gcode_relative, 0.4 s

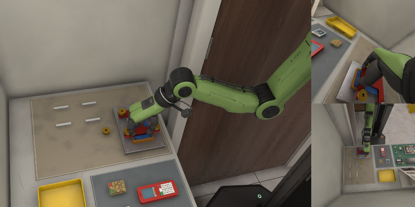R 564 -128 881, 1 0 -100, 100 8 1, 21, tips 15 21 124, 16 69 125, 6 44 74, -10 40 66. Base. Camera 670 476 1706, -15 -65 -74, -99 10 11

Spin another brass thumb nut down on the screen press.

G91 G1 X15.9 Y1.3 Z-0.3 A0.0 B0.2 C0.2 S23.3
M100 (index) -0.8 -1.4 -0.4
M100 (base) -0.1 0.0 0.1
